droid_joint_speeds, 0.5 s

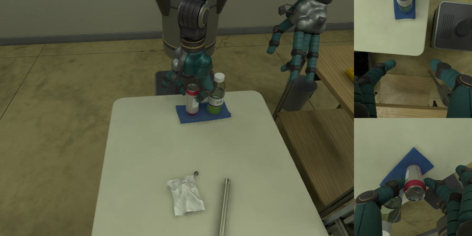R joints -51 75 -63 102 61 52 96, 654 -62 126, -4 4 -100, -65 -76 0, 49, tips 0 -36 231, 37 125 232, 0 42 234, -37 124 232. L joints 36 28 23 113 -23 42 7, 580 307 240, 1 -26 -97, -100 -8 2, 97, tips 0 64 232, 37 -164 207, 0 -61 234, -37 -164 207. Torso joints 136. Camera 1347 -172 771, -66 4 -75, 7 100 -1

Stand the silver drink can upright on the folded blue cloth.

[0.00, 0.00, 0.00, 0.00, 0.00, 0.00, 0.00, 0.71, 0.000, -0.033, 0.006, 0.000, 0.006, -0.002, 0.000, 0.044, 0.009, 0.000, 0.008, -0.003, 0.00, 0.00, 0.00, 0.00, 0.00, 0.00, 0.00, 0.52, 0.000, 0.000, 0.000, 0.000, 0.000, 0.000, 0.000, 0.000, 0.000, 0.000, 0.000, 0.000, 0.000]
